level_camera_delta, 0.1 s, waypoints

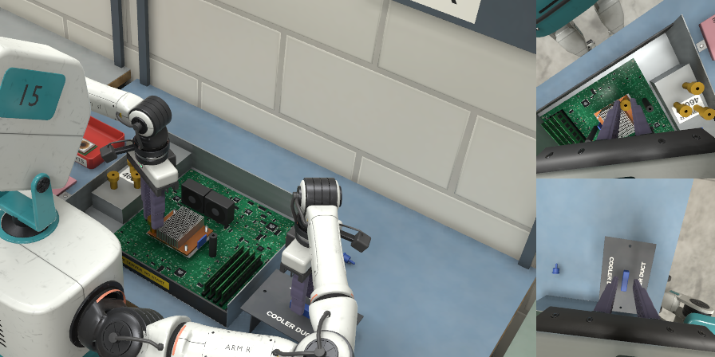R 148 1184 1007, 0 100 0, -56 0 -83, 35. L -150 1209 1228, 0 100 0, -55 0 84, 23. Base. Camera 1265, 5 66 75, 100 -7 0

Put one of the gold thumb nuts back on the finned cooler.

R500500500 L500500500500530500477
